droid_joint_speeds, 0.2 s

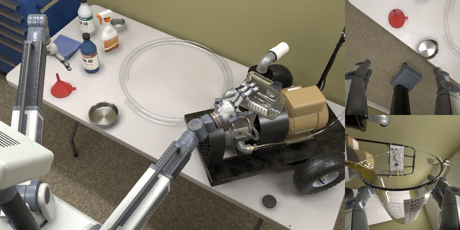R joints 4 94 101 66 32 -80, 764 -339 497, 80 -54 27, -14 27 95, 112, tips 0 -69 145, 12 61 147, -12 59 147. L joints 33 108 244 0 -108 90, 581 514 356, 0 0 -100, 54 -84 0, 126, tips 0 75 145, 12 -74 147, -12 -74 147. Torso joints 628. Camera -203 -505 1554, 55 29 -79, 50 -86 4

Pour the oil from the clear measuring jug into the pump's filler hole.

[-0.01, -0.01, 0.000, -0.18, -0.05, -0.18, 0.23, 0.000, 0.000, 0.000, 0.000, 0.000, 0.000, 0.000, 0.000, 0.000, 0.00, 0.00, 0.000, 0.00, 0.00, 0.00, 0.00, 0.000, 0.000, 0.000, 0.000, 0.000, 0.000, 0.000, 0.000, 0.000, 0.000]
